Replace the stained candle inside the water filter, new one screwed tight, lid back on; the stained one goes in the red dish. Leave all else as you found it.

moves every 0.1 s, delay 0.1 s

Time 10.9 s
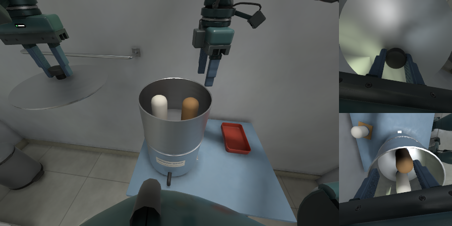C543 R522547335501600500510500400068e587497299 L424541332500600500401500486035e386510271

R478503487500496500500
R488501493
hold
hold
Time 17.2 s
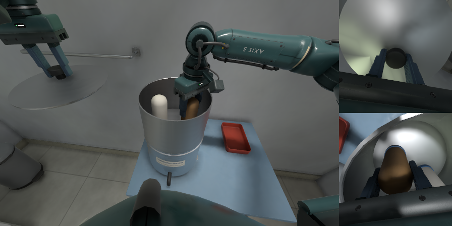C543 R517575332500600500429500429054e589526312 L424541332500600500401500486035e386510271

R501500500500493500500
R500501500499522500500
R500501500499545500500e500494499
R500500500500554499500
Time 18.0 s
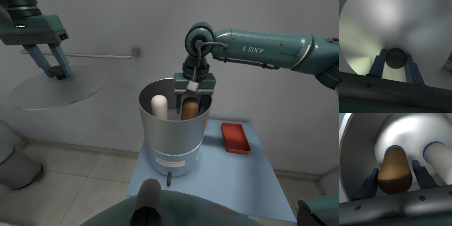C543 R517575332500600500400500510064e588525311 L424542332500600500401500486035e386510271

R500499500500555500500
R500500500500555500500
R500500500500555500500e500492498
R501500500500556500500
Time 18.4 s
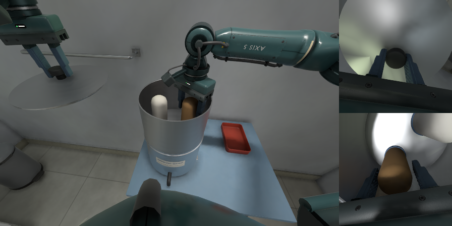C543 R517575332500600500448500585064e588522311 L424542332500600500401500486035e386510271

R500500500500556500500
R500500500499555500500
R500500500499555500500e499491497
R500500500500555499500
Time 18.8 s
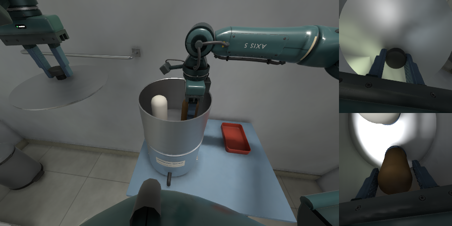C543 R517575332500600500528501596064e588518310 L424542332500600500401500486035e386510271

R500499500500555499500
R500499500500556500500
R500500500500556500500
R500500499500555500500e499490497
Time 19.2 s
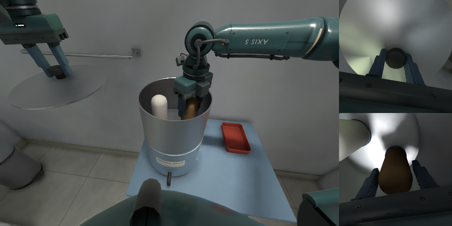C543 R517575332500600500590500544064e588515309 L424541332500600500401500486035e386510271

R500500499500555500500
R500500500500555500500
R500500500499555499500
R500500500499556499500
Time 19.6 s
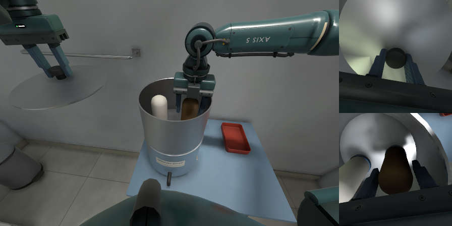C543 R517575332500600500594500465064e587512308 L424542332500600500401500486035e386510271

R500500500500554500500e497488496
R500500500500545500500
R500499500500533500460
R500500500500519500460
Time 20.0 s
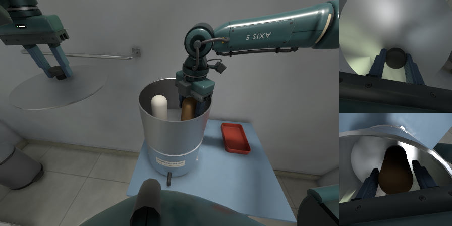C543 R517575332500600500551500414062e586508306 L424542332500600500401500486035e386510271

R501500500500508500460
R500500500500502500460
R500500500500500500490
R500500500500499500490
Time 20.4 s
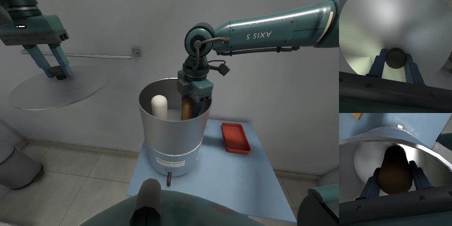C543 R517575332500600500545500411053e586507306 L424542332500600500401500486035e386510271

R500500500500500500490
R500500500500500500500
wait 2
R500500500500476500500
R500500500500451500500
R500500500500442500500
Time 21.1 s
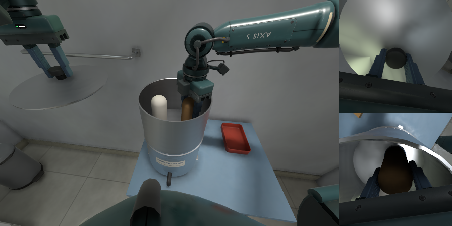C543 R517575332500600500565500424053e587510307 L424542332500600500401500486035e386510271

R500500501501442501500e502508502
R500500501501441501500
R500500501500442501500
R500500501500442501500
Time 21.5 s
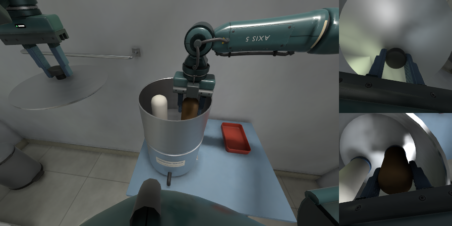C543 R517575332501600500600499501053e587513308 L424541332500600500401500486035e386510271

R500500501500441501500e503508502
R499500501500441501500
R499500500500441502500
R499500500500442502500
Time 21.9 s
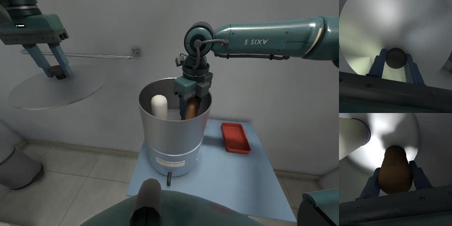C543 R517575332501600500563499578053e588517310 L424541332500600500401500486035e386510271

R499500500499442502500e503507501
R499500500499441502500
R499500500499442502500
R499500500499441501500
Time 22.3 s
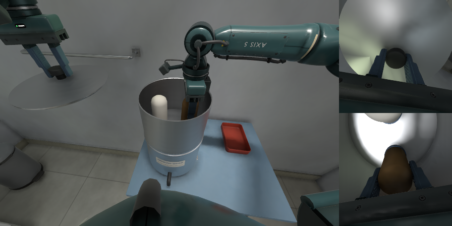C543 R517575332501600501481499598053e588521311 L424542332500600500401500486035e386510271

R499500500499442501500e501505501
R499500500499441501500
R499500499499441501500
R500500499499441501500
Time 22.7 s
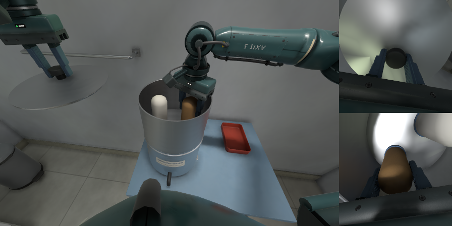C543 R517574332501600501418500558053e588522311 L424542332500600500401500486035e386510271

R500500499499442501500e500505501
R500500499499442500500
R500500499499441500500
R500500499499442500500
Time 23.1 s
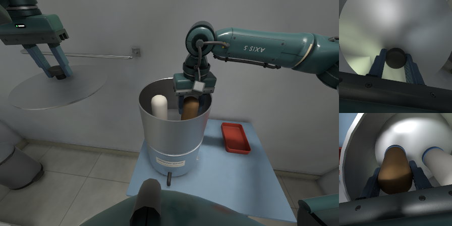C543 R517574332500600501407500464053e589526312 L424542332500600500401500486035e386510271

R500500499499445500511e500504501
R500500500499466500500
R500499500499493500500
R500500500500522500500
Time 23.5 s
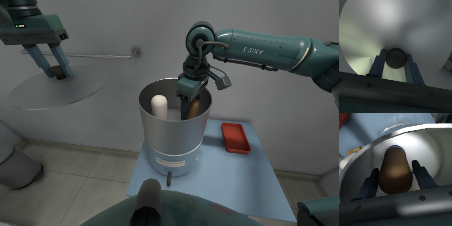C543 R517574332500600500445500417064e588527312 L424542332500600500401500486035e386510271

R500500500500544500500
R500500500500554499500
R500499500499555499500e501492498
R500500500500555500500
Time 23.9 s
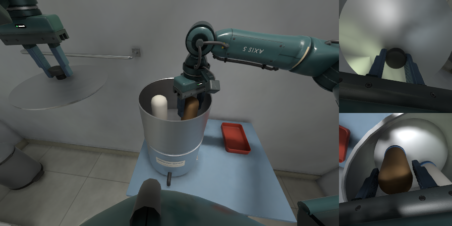C543 R517574332500600500410500457064e588526312 L424542332500600500401500486035e386510271

R500500500500555500500
R500500500500555500500
R500500500500555500500
R500500499500555500500e500492498
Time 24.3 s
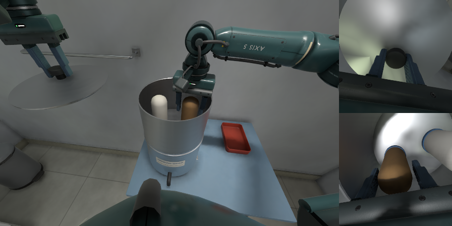C543 R517574332500600500411500546064e588523311 L424542332500600500401500486035e386510271

R500499500499555500500
R500500500499554500500
R500500500500555500500
R500500500500555499500e501491497
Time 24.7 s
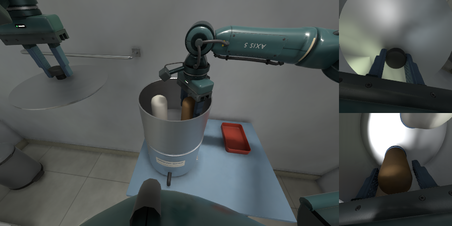C543 R517574332500600500473500596064e588521310 L424542332500600500401500486035e386510271

R501500500500556499500
R500500500500554500500
R500500500500555500500
R501500500500555500500
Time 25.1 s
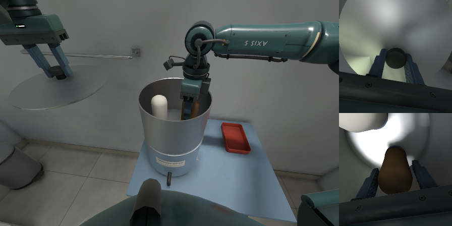C543 R517574332500600500553500585064e588517309 L424542332500600500401500486035e386510271

R500499499500555500500e500489496
R500500499499555500500
R500500500500554499500
R500500500500555499500
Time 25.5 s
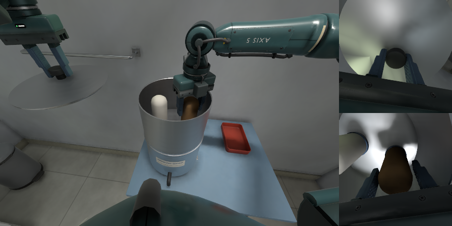C543 R517574332500600500598500519064e588513308 L424542332500600500401500486035e386510271

R500499500500556500500
R500500500500555500500e498489496
R500500500500552500500
R500500500500545500500
